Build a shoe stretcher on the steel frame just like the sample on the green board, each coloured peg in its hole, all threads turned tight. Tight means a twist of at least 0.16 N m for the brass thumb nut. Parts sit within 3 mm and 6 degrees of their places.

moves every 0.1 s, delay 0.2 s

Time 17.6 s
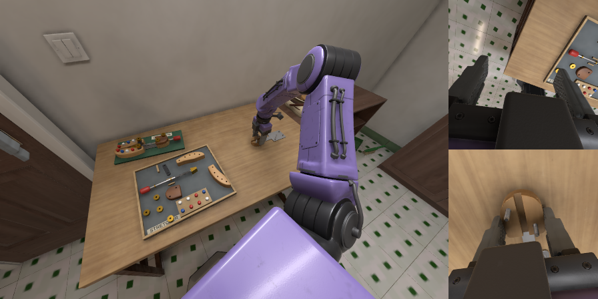C549 R548640393500600500459500591055e554529332 L368569301500600500578500562094e411518229 E461549

R500500500500500500511
hold
hold
hold
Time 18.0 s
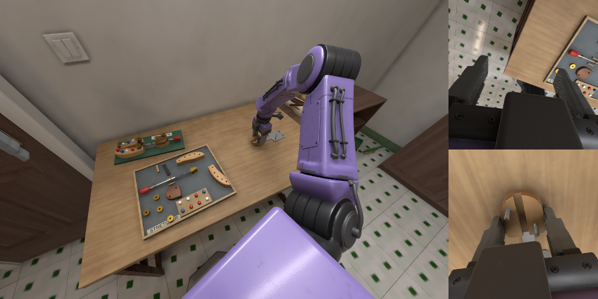C549 R548640393500600500460500591066e554529332 L368569301500600500578500562094e411518228 E461549

R500500500
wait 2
R500491500
R498481499
R492470497
R483464493
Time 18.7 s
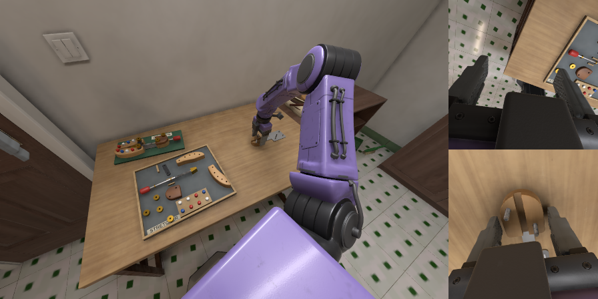C549 R547638393500600500460500591066e554527331 L368569301500600500578500562094e411518228 E461549

R465468486500499500500
R446476480
R433487475 L499500500
R426494473500499500500
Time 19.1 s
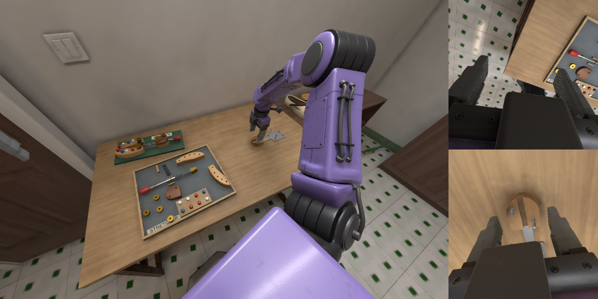C549 R538628390500600500459499591066e550520325 L368569301500600500578500562094e411518229 E461549

R426498472
R425500472499498500500
R426500472
R425500472499498501500e457500488
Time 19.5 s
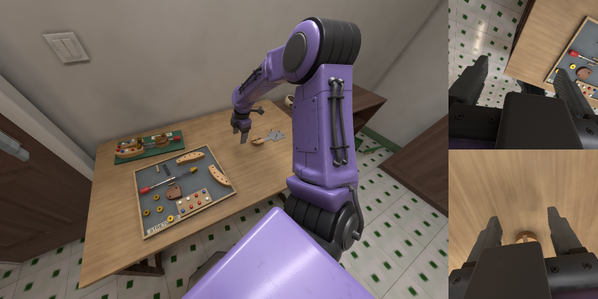C549 R514626381500600501458499591066e537517321 L368569301500600500578500562094e411518229 E461549

R425500472e457502486
R425500472500499501500
R425500472500499500500
R425500472500498500500
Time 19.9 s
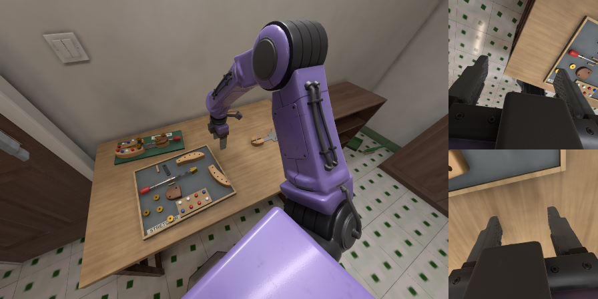C549 R490627372500600500457500590066e523517317 L368569301500600500578500562094e411518229 E461549

R425500472
R427502472
R433505475500499501500
R443510478
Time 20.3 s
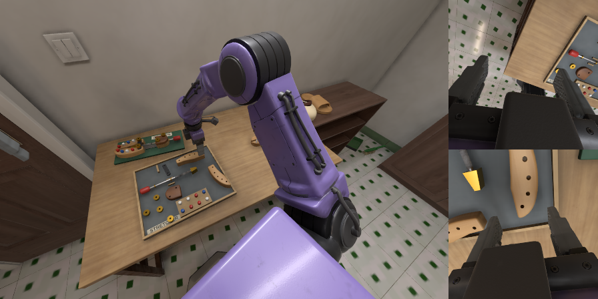C549 R465627363501600500455500589066e509521313 L368569301500600500578500562094e411518229 E461549

R459514485
R475517491
R489514497
R496509499
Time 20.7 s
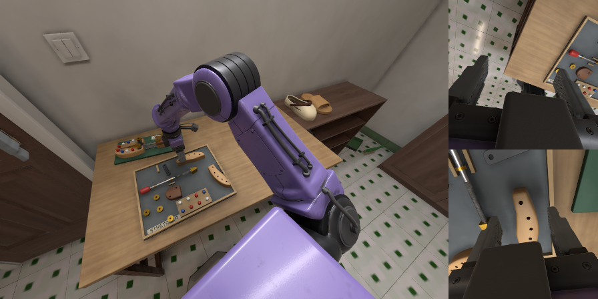C549 R450631358500600500455500589066e501528311 L368569301500600500578500562094e411518229 E461549

R499504500
hold
hold
hold
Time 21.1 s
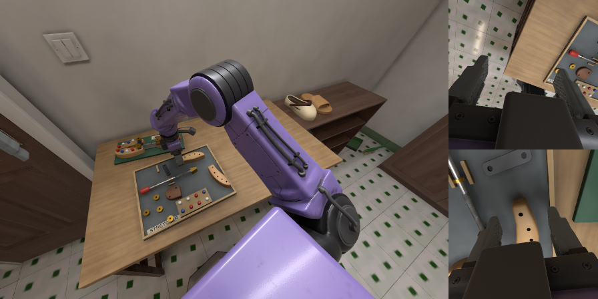C549 R448633357500600500454500589066e500529312 L368569301500600500578500562094e411518229 E461549

R501506500500500500475
R501513500
R501517500
R500517500
R500512500
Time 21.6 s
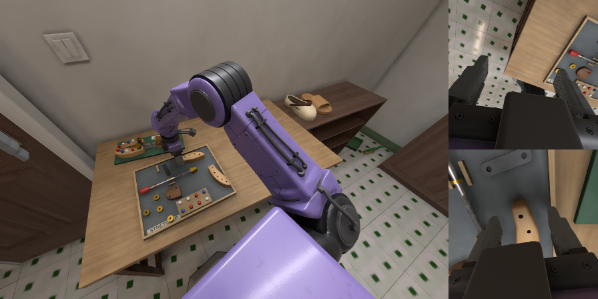C549 R449636357500600500454500589066e499531313 L368569301500600500578500562094e411518229 E461549

R500508500
hold
hold
hold
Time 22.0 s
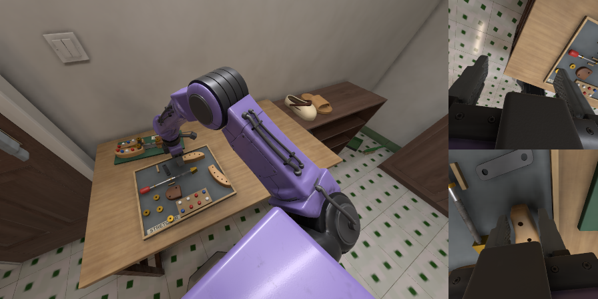C549 R449639357500600500454500589041e498533313 L368569301500600500578500562094e411518229 E461549

R500500500500500500460
hold
hold
hold
hold
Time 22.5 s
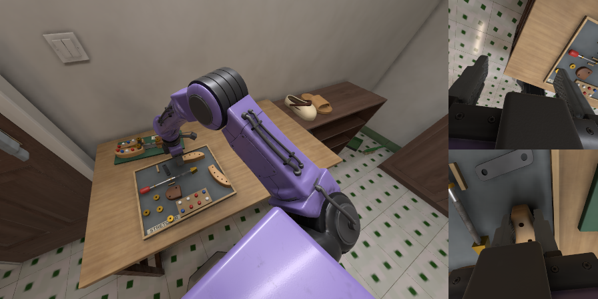C549 R449640357500600500454500589030e498533313 L368569301500600500578500562094e411518229 E461549

hold
R500491499
R502480500
R512462505
R527451512e524468493
R547456521
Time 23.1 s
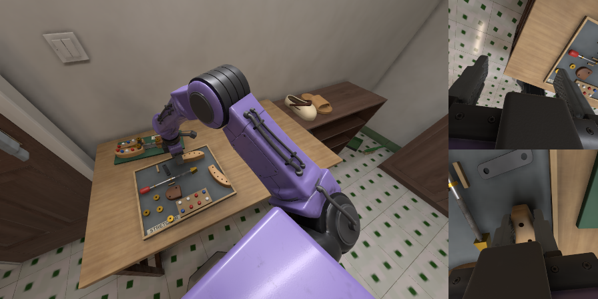C549 R449635357500600500454500589030e500530312 L368569301500600500578500562094e411518228 E461549

R563471527500501500500
R574487532
R577496534
R578499535
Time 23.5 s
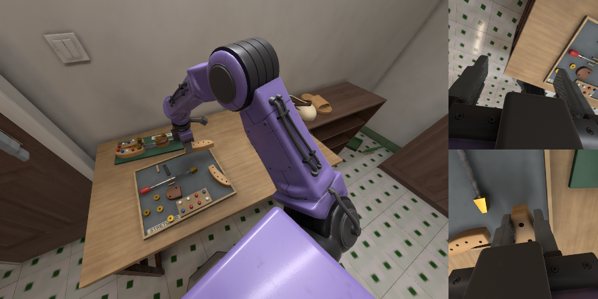C549 R467623365499600500455499589030e512520313 L368569301500600500578500562094e411518229 E461549

R578500534500501499500
R578500534e539497515
R579500534
R579500535500501499500
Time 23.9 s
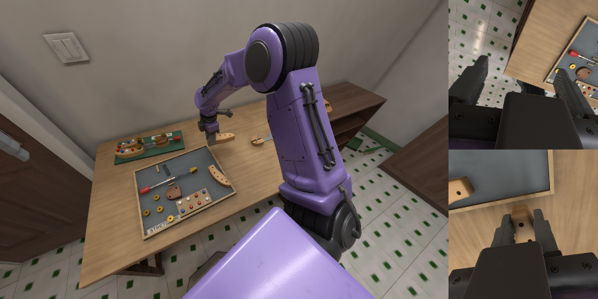C549 R492623376499600500456499590030e526517319 L368569301500600500578500562094e411518229 E461549

R578500534
R578500535
R578500534500501499500
R578500534
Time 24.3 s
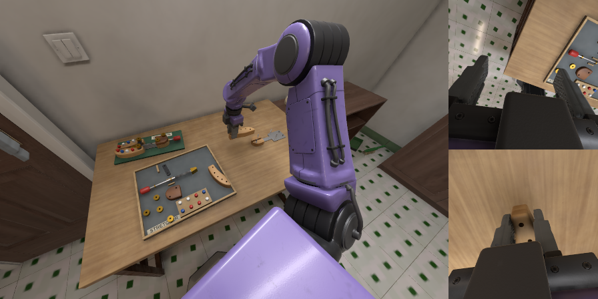C549 R518623387499600500456500590030e540518323 L368569301500600500578500562094e411518228 E461549

R578500534
R578500535501501499500
R577501534
R570504531
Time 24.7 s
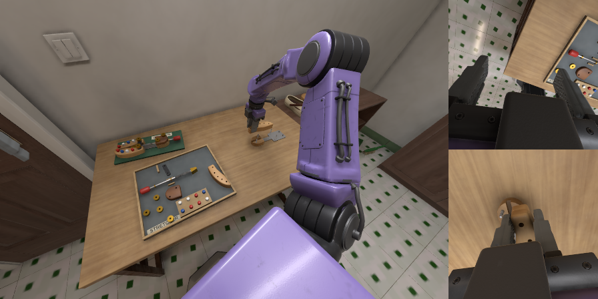C549 R543623399499600500457500590030e554524328 L368569301500600500578500562094e411518228 E461549

R561507527
R544511520
R529513513
R515511507
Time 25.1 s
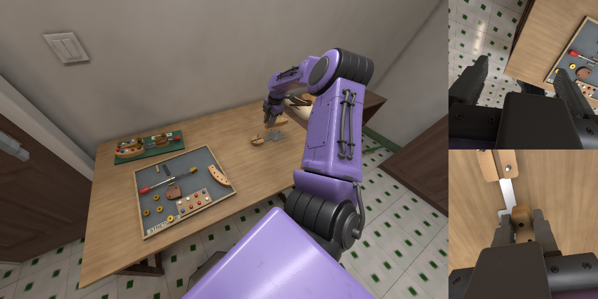C549 R564625408500600500458500591030e563533332 L368569301500600500578500562094e410518228 E461549

R506507503501501500500
R501503501
hold
hold
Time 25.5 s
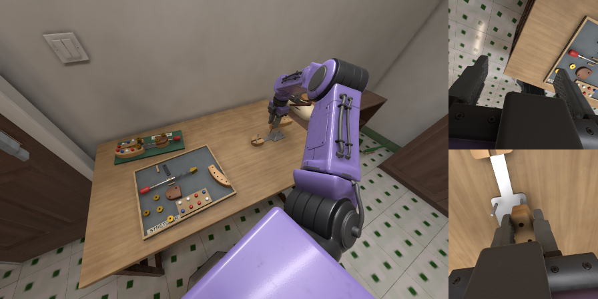C549 R568628409500600500458500591030e565536334 L368569301500600500578500562094e411518228 E461549

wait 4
R499499500
hold
hold
R500500500
R500502499
R500504499
R500505499
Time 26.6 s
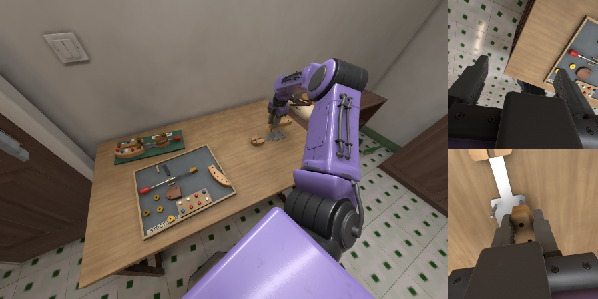C549 R568628409500600501458499591030e565536334 L368569301500600500578500562094e411518229 E461549

R500506500
R500506500
R500507500
R500507500
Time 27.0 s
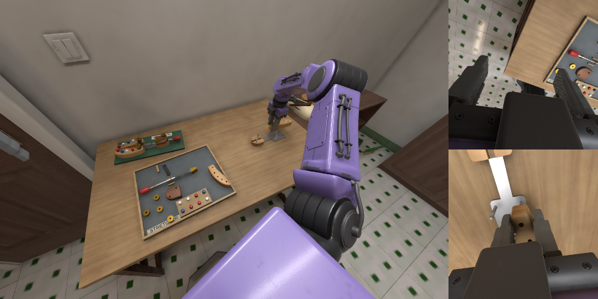C549 R568630409500600501458499591030e565537334 L368569301500600500578500562094e411518228 E461549

R500507500
R500506500
R500506499
R500506499
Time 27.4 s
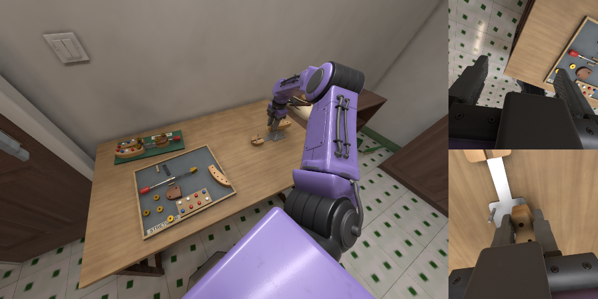C549 R568633409500600500458499591030e564538335 L368569301500600500578500562094e411518228 E461549

R500507499
R500507500
R500506500
R500506500
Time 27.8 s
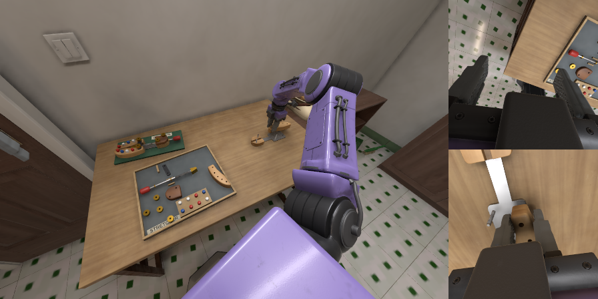C549 R568635409500600500458499591030e565539336 L368569301500600500578500562094e411518229 E461549

R500506500
R500507500
R500506500
R500506501
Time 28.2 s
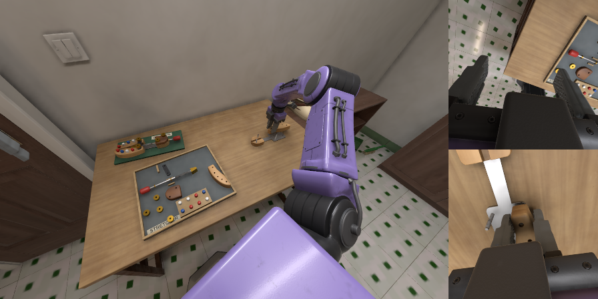C549 R568637409500600500458499591030e564541336 L368569301500600500578500562094e411518229 E461549

R499505501
R499505500
R499504500
R500504500
